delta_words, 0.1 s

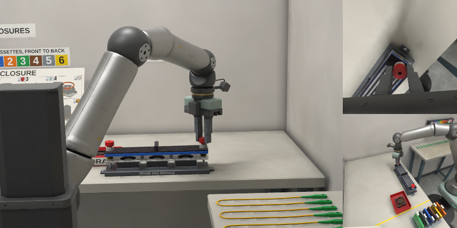R 85 403 1629, 0 100 0, 68 0 -74, 25. Camera 501, 0 20 98, 100 2 0

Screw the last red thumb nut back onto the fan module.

R right 0 cw 25 close 10
